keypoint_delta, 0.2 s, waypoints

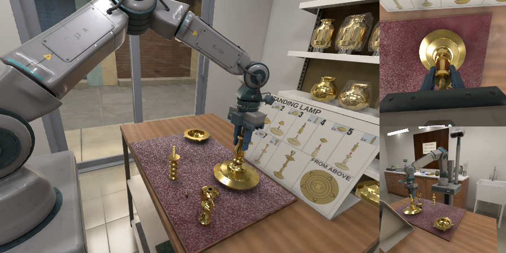R 185 293 552, 1 100 0, 50 0 -86, 29. Camera 447, 2 40 92, 100 -6 0

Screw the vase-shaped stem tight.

R501501500496500514504500485
